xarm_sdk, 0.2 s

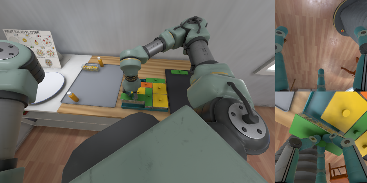R 359 -167 131, 1 1 -100, -57 -82 -1, 9, tips 0 -9 145, 11 6 145, -14 8 145. L 300 379 273, 0 0 -100, 0 -100 0, 142, tips 0 82 147, 71 -41 147, -71 -41 147. Base. Head -31 54. Camera 88 -39 588, 50 -30 -81, -52 -85 0
right.set_servo_cartesian([359.1, -167.4, 131.0, -179.2, 0.2, -34.5])
right.set_gripper_position(54)
right.move_thumb(0.0, -9.3, 145.1)
right.move_index(10.6, 6.3, 145.1)
right.move_middle(-13.9, 7.8, 145.2)
left.set_servo_cartesian([299.8, 379.1, 273.2, 180.0, 0.1, 0.0])
left.set_gripper_position(850)
left.move_thumb(0.0, 82.0, 146.6)
left.move_index(71.1, -41.1, 146.5)
left.move_middle(-71.1, -41.1, 146.5)
base.move(0.0, 0.0, 0.0)
head.move(-31.3, 54.3)

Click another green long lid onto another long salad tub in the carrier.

right.set_servo_cartesian([359.3, -167.6, 119.8, -179.7, 0.2, -34.0])
right.set_gripper_position(41)
right.move_thumb(0.0, 8.7, 134.2)
right.move_index(-13.3, -5.9, 128.1)
right.move_middle(10.2, -6.0, 129.1)
left.set_servo_cartesian([299.8, 379.0, 273.2, 180.0, 0.1, 0.0])
base.move(0.0, -0.1, 0.0)
